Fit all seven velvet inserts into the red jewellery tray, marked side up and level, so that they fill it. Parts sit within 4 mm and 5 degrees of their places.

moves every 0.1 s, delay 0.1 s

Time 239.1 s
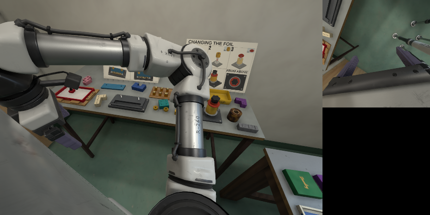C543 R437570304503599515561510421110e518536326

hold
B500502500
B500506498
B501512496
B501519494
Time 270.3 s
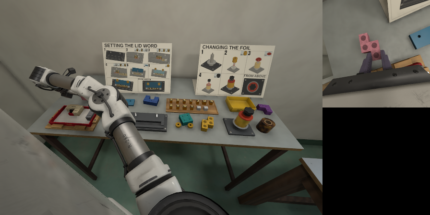C543 R389610395514583553597498478026e461560322

R484473461500495500500
R480484450500493500500
R479494448500493500500
R480504450500494500500
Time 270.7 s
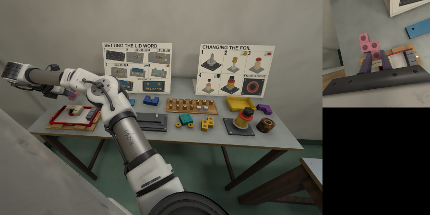C543 R382602377509583555599499486026e464552321

R481510454500495500500
R486516466500496499500
R492518479499497500500
R497514492
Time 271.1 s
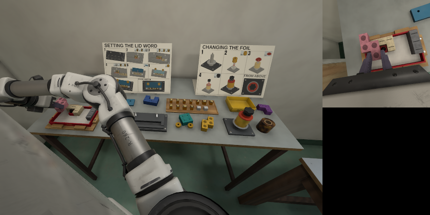C543 R376608363506583555600498492026e462553320

hold
hold
hold
R500502500
R500504500
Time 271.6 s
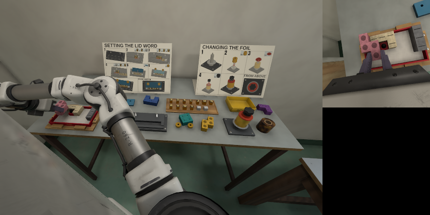C543 R375609362505584555600499492026e462554320

R500506500
R500508500
R500509500
R500509500
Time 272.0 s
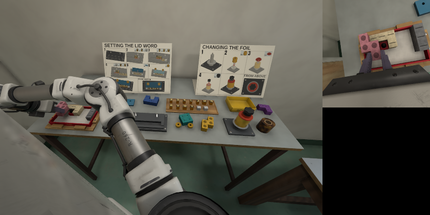C543 R375612362505584555600499492026e462555321

R500509501
R500509501
R500509501
R500508501
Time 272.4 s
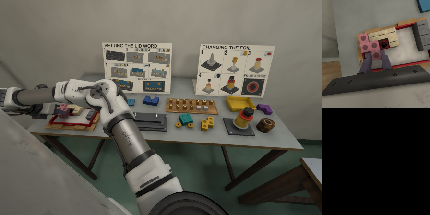C543 R375616362505584555600499492026e462557321

R500506500
R500502500
hold
hold
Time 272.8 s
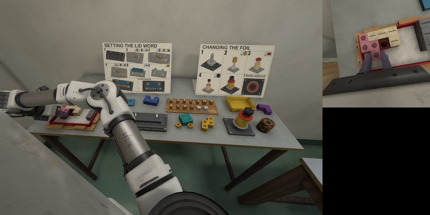C543 R375618363505583555600499492026e462557321

R500501500500500499510
R500501500500500499508
R500501500500500500500
hold
hold
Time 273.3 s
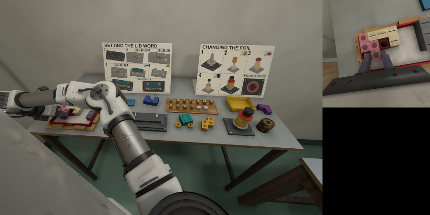C543 R375618362506583555600498492034e462558321

hold
R500494500
R500484500
R505471502
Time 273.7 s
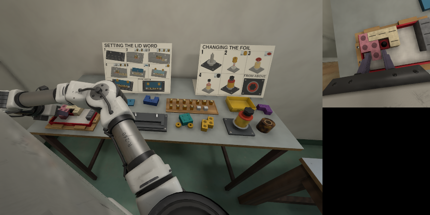C543 R375615362505583555600498492034e462556321

R515462504
R529463508500501500540
R542473511499502500540
R552486514499503500540
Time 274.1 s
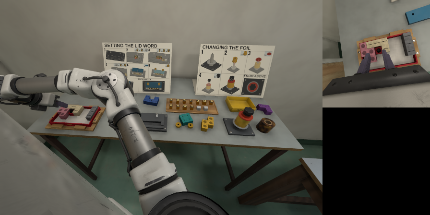C543 R386602365506584555600499491039e472548324

R557495515499503500540e552497519
R558499516499503500540e553502517
R558501516499503500536
R557500516499503500500
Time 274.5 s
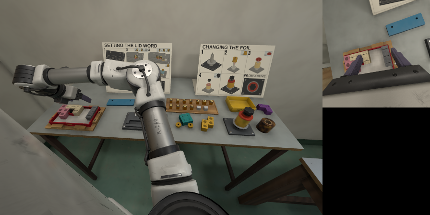C543 R409600371508584553599499487097e495546330

R557500516499503499500
R557500516499503499500e551509505
R558501515499503500500e553512503
R558501516499504500500e550509499
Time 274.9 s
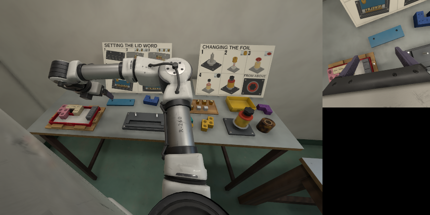C543 R432600377510585552599499483104e516548331

R558499516499503500500
R557499515499503500500
R557500516499503500500
R557501516499503500500
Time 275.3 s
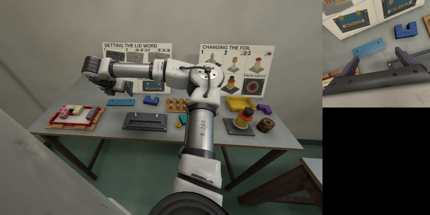C543 R456600383512586550598499479104e536548327

R557501515499503500500
R556505515499503500500
R552512514499503499500
R541519511
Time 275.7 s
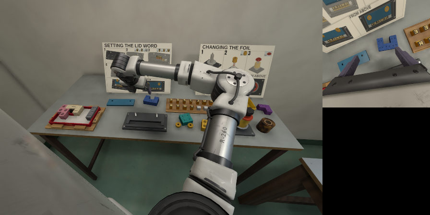C543 R478602389513586548597499475104e552550321

R526524507500501500500
R512521503
R505512501
hold
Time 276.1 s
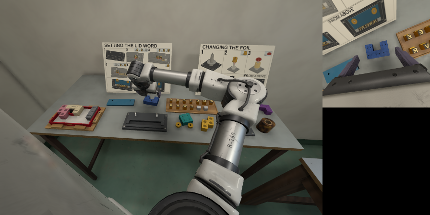C543 R485610391514587548597499475104e557554319

hold
hold
R500507506500501500491
R502514510
R502518511
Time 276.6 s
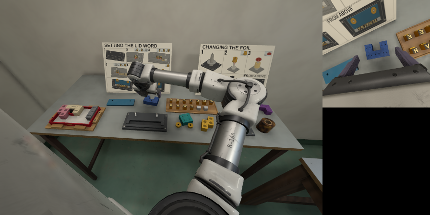C543 R485612392514587548597499474104e556556320

R503517509
R501516505
R501514502
R500509500
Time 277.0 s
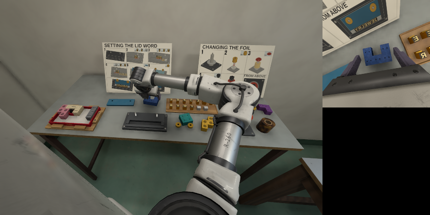C543 R486619395514587548596499474095e556559321

R500505500500500500484
R500503500
hold
R500503500
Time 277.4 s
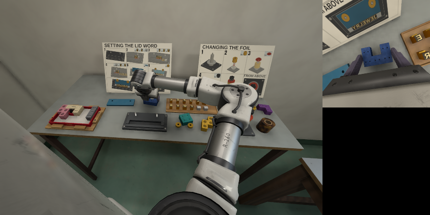C543 R486620395514586548596499474082e556560321

R500503500500500500496
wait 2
R500493500
R499481500
R497467500
R493460498500499500500
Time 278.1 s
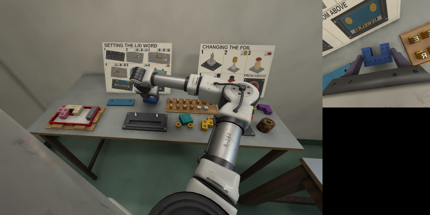C543 R486614395514586548596499474081e556556320

R480459493
R466463488500498500500
R453475484500498500500
R448488482500498500500
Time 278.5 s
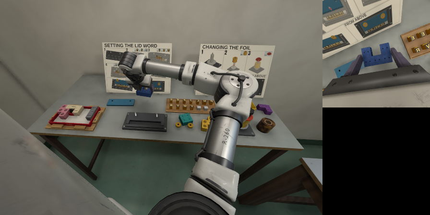C543 R474599391513586549597499476081e548549323

R444497481500497500500
R444500481500497500500
R444500481500497500500
R443500481500497500500
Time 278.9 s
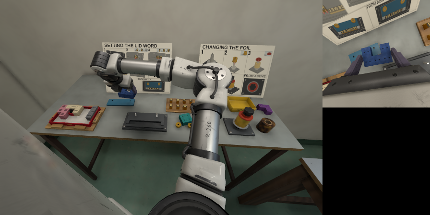C543 R451599384512586549598499480081e531547329

R443500481500497500500
R444500481500497500500
R444500481
R444500481500497500500
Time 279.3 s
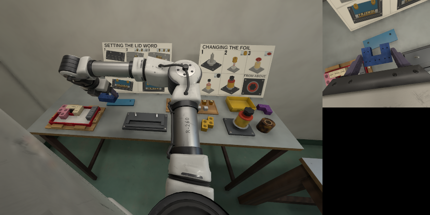C543 R428599376510586549599498483081e512547332

R443500480501497500500
R444500481501497501500
R443500481500497501500
R444500481500497500500
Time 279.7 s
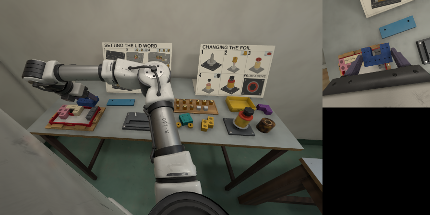C543 R405599369508586550599498487081e491549330

R444501480500497500500
R445503481501497500500
R450509483500497501500
R458516486
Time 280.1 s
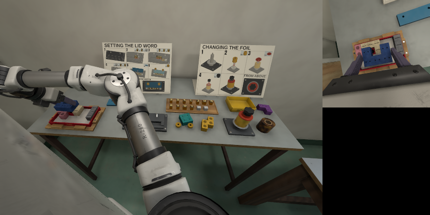C543 R383600361507586551600498491081e469552324

R473522491
R485524495501499500500
R495516499
hold
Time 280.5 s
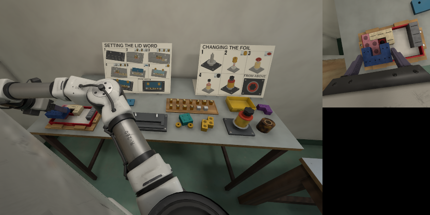C543 R375609359506586551600498492081e462557321

hold
R500499500
R500500500
R500503500
R500506500
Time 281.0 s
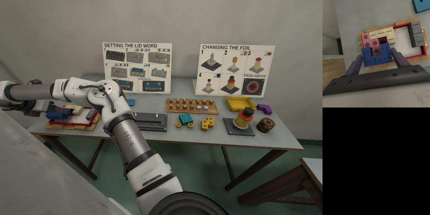C543 R375609359505586551600498492081e462557321

R500508500
R500508500
R500508500
R500508500
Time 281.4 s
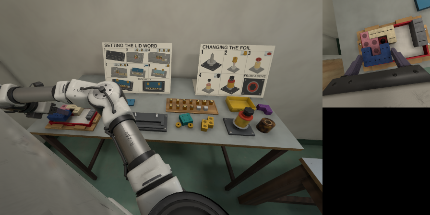C543 R375612359506586551600498492081e462559322

R500508500
R499508500
R499508500
R499507499
